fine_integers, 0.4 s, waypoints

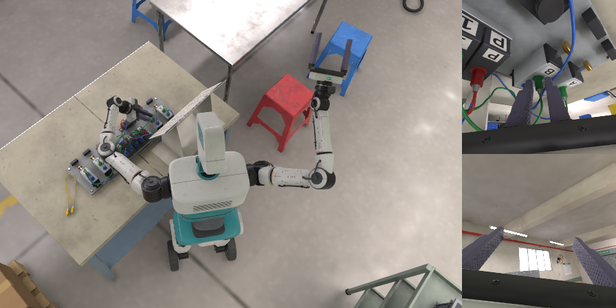R 382 -535 862, 74 -25 63, -13 -96 -23, 128. L 590 212 80, 2 -66 -75, 100 -1 3, 22. Base. Camera -562 187 1995, 41 -18 -90, -19 -98 10
38222,-53462,86177,12829,-4218,28110,12800,59027,21200,7962,18078,17755,-6575,2248,0,0,0

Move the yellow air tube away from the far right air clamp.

38227,-53464,86162,12829,-4219,28110,12800,58818,29820,18732,18083,18144,-6314,2249,-17,-2,1
